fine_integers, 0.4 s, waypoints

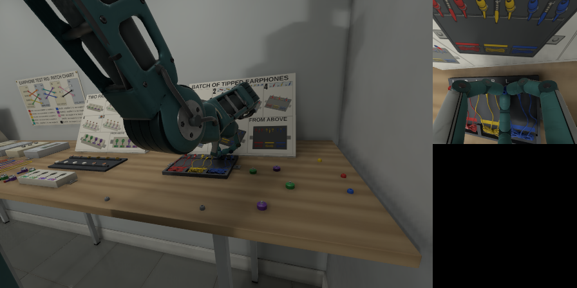R 338 439 23, -6 36 -93, 34 -87 -36, 7, tips 0 -12 136, 11 6 136, -10 6 136. Base. Camera 195 -172 255, 20 93 -30, 97 -24 -10
33769,43913,2334,-27218,-4982,-94,708,0,-1182,13593,1076,622,13611,-976,563,13649,0,0,0

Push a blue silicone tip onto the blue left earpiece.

33805,43752,1953,-27226,-4993,-103,0,0,-1050,13530,709,440,13394,-536,327,13292,2,-1,-1
